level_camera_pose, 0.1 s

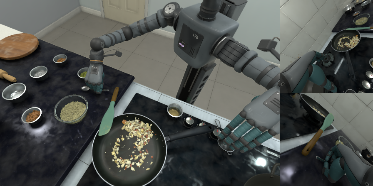R -177 631 473, -1 99 -13, -9 -13 -99, 0, tips 18 36 106, 19 53 108, 6 44 68, -10 41 61, -21 40 55. L 272 382 179, 0 100 0, 82 0 57, 96, tips 15 12 123, 21 -106 124, 4 -106 125, -13 -107 122, -28 -104 102. Camera 628, 2 80 59, 100 -3 0
R456658368499599487491487401000t500500500i500500500m500500500r500500500l500500500 L568595295500600500582500557096t500500500i500500500m500500500r500500500l500500500

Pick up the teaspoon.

R456655368499599487491487401000t500504499i500497498l501499500
